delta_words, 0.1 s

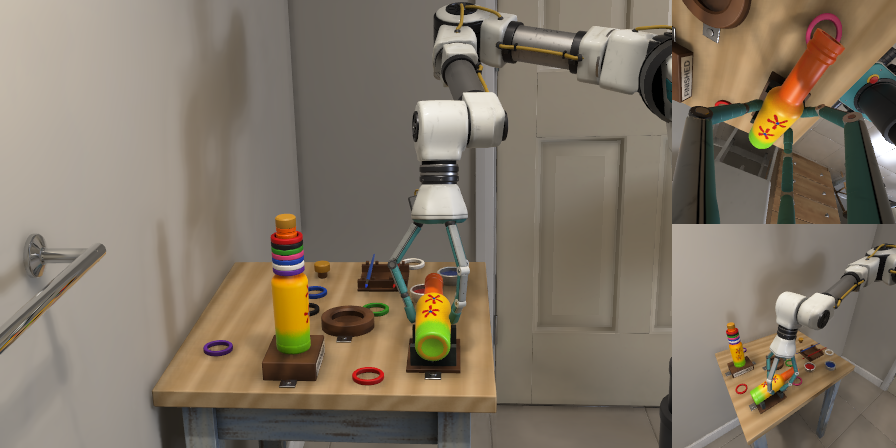R 134 577 1335, -3 97 -26, 99 0 -12, 48, tips 0 -41 199, 19 18 197, -17 18 197. Camera 636, -1 30 95, 100 5 0

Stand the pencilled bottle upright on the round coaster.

R left 9 up 29 away 6 tipaway 4 cw 11 tipright 4 close 15t500532492i485474491m511474493
